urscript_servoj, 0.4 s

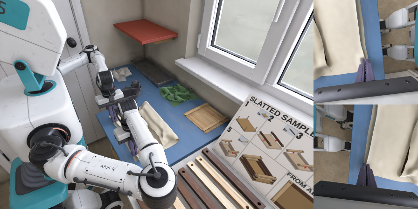R joints 95 53 -92 136 -86 89 -7, 308 -180 781, 0 0 -100, 100 0 0, 2. L joints 92 28 -89 126 -87 91 8, 309 70 780, -1 1 -100, -100 0 1, 2. Torso joints 200. Base. Camera 147 -648 1452, 40 66 -63, 85 -52 -1
servoj([1.6552, 0.9232, -1.5987, 2.3738, -1.5059, 1.5596, -0.1236]) # right
rq_move(251) # right
servoj([1.6090, 0.4876, -1.5559, 2.1964, -1.5144, 1.5818, 0.1409]) # left
rq_move(251) # left
set_torso([0.200])
set_base([0.000, 0.000, 0.0000])

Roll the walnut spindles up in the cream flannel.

servoj([1.7269, 0.9075, -1.5260, 2.3009, -1.3866, 1.6312, -0.1724]) # right
rq_move(247) # right
servoj([1.6720, 0.4943, -1.4842, 2.1372, -1.4219, 1.6359, 0.0826]) # left
rq_move(244) # left
set_base([0.000, 0.000, 0.0003])
